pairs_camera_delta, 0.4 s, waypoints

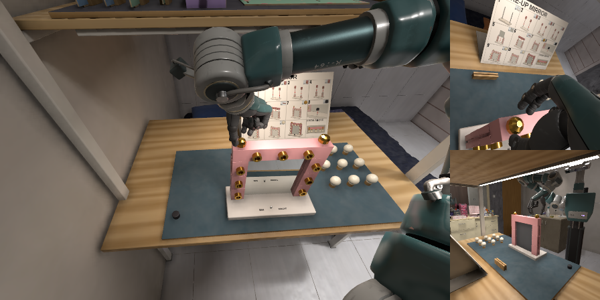R 41 -36 446, 1 71 70, 57 -58 59, 37, tips 16 20 124, 24 73 126, 6 73 125, -10 41 61, -21 40 55. Base. Head -17 45. Camera 593, 0 -71 -71

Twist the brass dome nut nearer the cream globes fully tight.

position x=+10 y=-14 z=-17 rotation rx=-0.1 ry=-33.7 rz=-32.9 grip=-1 thumb thumb_x=+0 thumb_y=+0 thumb_z=+0 index index_x=+0 index_y=+0 index_z=+0 middle middle_x=+0 middle_y=+0 middle_z=+0 ring ring_x=+0 ring_y=-1 ring_z=+6 little little_x=+0 little_y=-1 little_z=+4 | base forward=+0 left=+0 turn_left=+0.0
